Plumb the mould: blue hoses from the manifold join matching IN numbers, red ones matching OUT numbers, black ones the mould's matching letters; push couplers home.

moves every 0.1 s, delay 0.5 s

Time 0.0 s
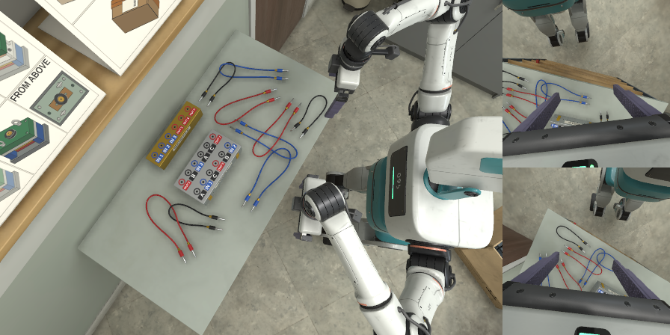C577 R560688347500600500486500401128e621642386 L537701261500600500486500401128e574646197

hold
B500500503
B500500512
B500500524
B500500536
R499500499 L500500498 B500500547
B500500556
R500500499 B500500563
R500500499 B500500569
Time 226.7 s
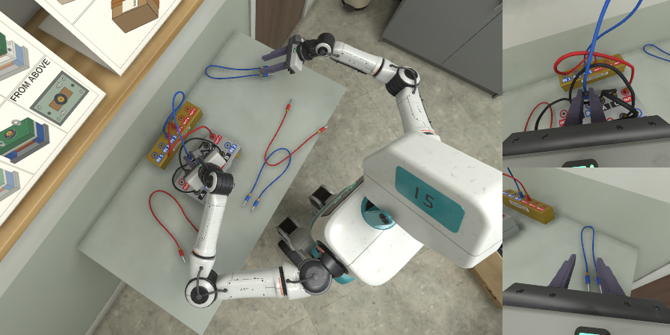C577 R510747411422561511513500599050e631713374 L444733310448571547568501573013e467705207

hold
L499501500
L499505499501500500500
L499510498
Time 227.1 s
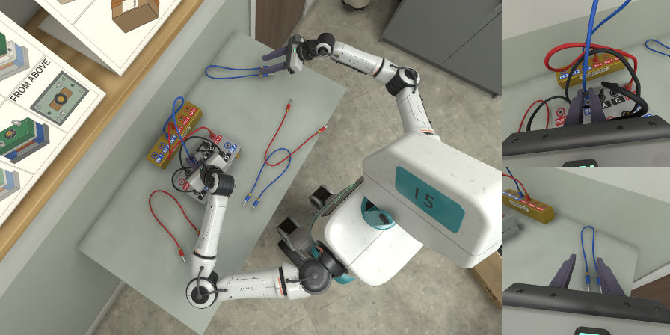C577 R510747412422561511514500599050e631713374 L444738310448571547568501573013e467707206

L499513499
L498513501
L498512502
L500511501
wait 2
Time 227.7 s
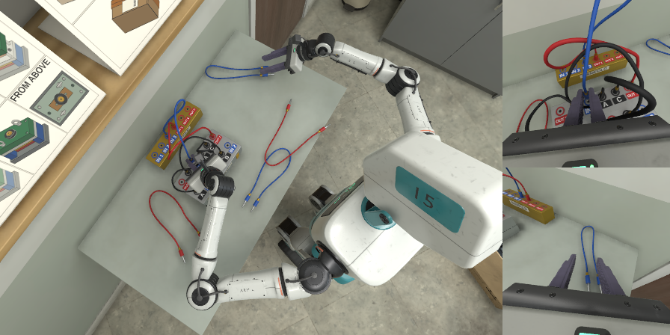C577 R510747411422561511513500599050e631713374 L444741309448571548568500573013e468708204

L499501500
hold
L499502500
L499509500499500499500
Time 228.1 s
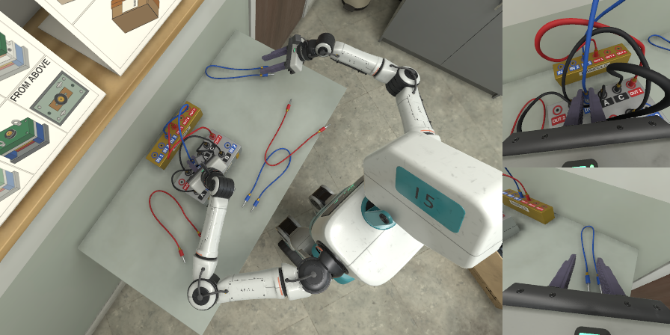C577 R510747411422561511514500599050e631713374 L444745310448571548568500573013e468710204

L500517499
L500525498497500498500
L500529497495499496500
L500535496494499495500
L500533496494500495500
L500534496
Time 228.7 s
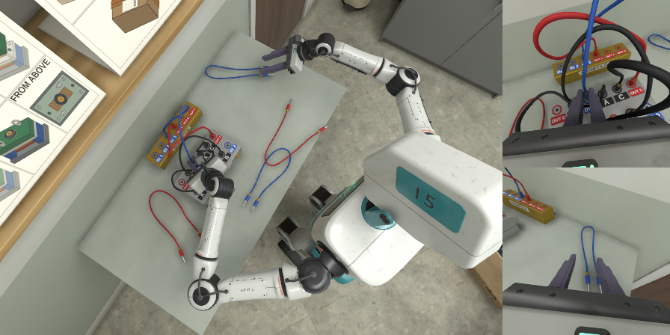C577 R510747411422561511514500599050e631713374 L444747310449571548568500573013e468710204

hold
hold
hold
L500517498497500498500
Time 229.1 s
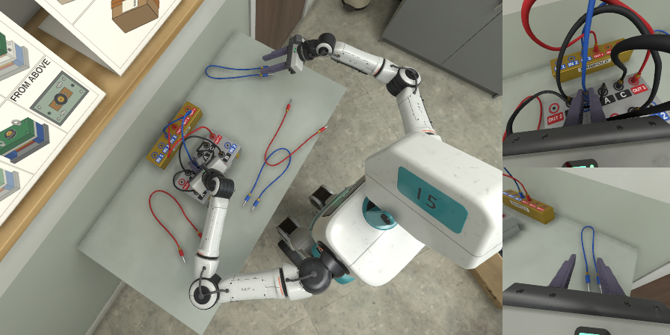C577 R510746411422561511514500599050e631713374 L444751310449571548568500574013e468712204

L500502500500500500500e500497499
L500499500500500500500e500496500
L500498501e500498501
Le500499501
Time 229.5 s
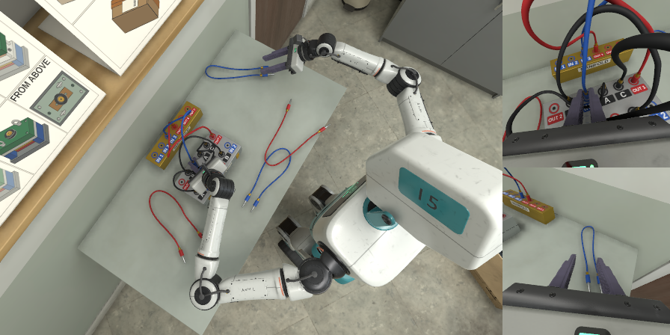C577 R511746411422561511514500599050e631713374 L444751310449571548568500573013e468712204

hold
hold
hold
L500497500
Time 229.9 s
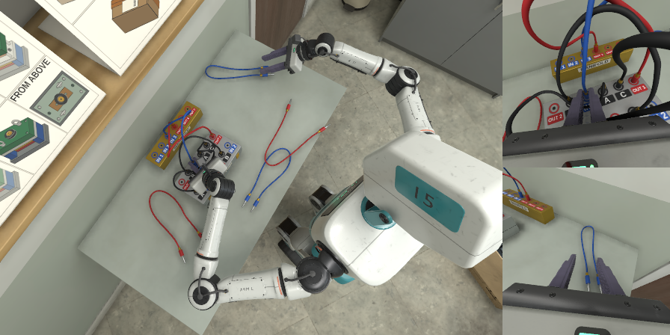C577 R510747412422561511514500599050e631713374 L444751310448571548568500573013e468712203

L500496501
R500500500 L500496501501500501500
hold
hold
L500496501501500501512
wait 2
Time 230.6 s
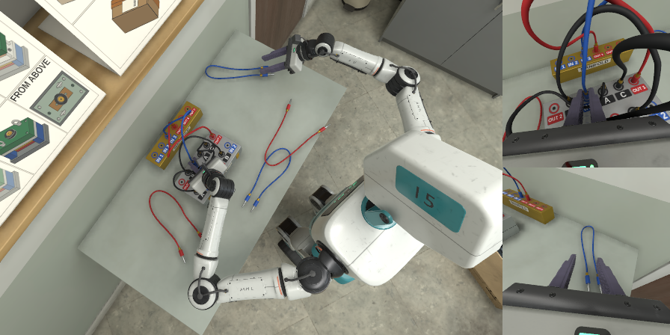C577 R510747412422562511514500599050e631713374 L444751310449571548568500573013e468711204

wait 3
R496503501500499500477 L501503498
R490507501 L503499496
R480514502 L507492493
R468524505 L511484489
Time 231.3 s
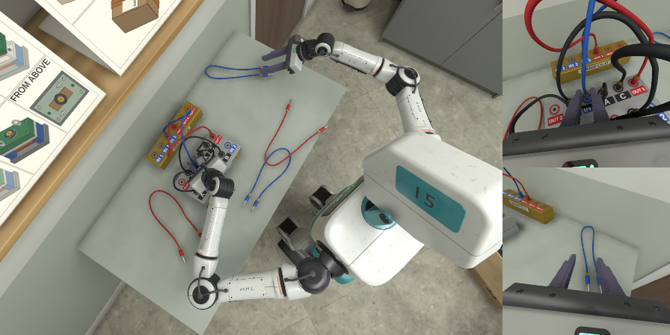C577 R510747412422561511514500599050e631713374 L443749310448570548568499574024e468711204

R462530505 L515478485
R466533504 L519473482
R476532503 L521468480
R487527502 L521463479
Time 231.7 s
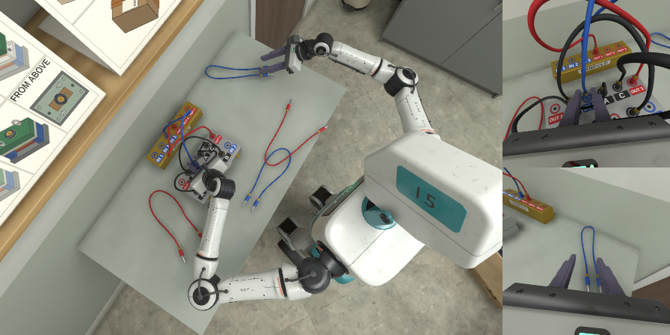C577 R508748412422561510513500599041e629714374 L444748309448570548568500573024e468711203

R494520501 L520460481499501500500
R498513501 L516459485499502500500
R499506501500501500473e499502499 L514461490500504499525e500483498
L514466495500508499500
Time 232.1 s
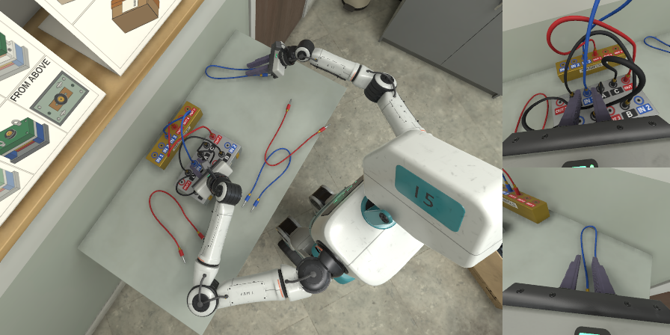C577 R493760414422562509512501599027e611718370 L450739304448570548567499574025e469707200

L514474501499511500500
L514480505500515500500
R500503499 L515483507500517500500
L515485506500517500500
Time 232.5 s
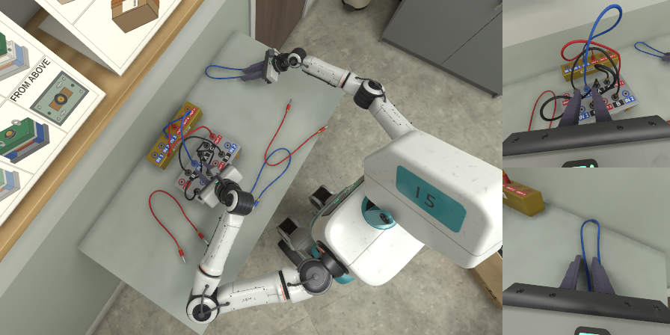C577 R489770414422561510512500599027e605722366 L459722296448570549569500573025e469702198

L515485507500518500500
L515485506500518500500
L515485506500518500500
L515485506500518500500
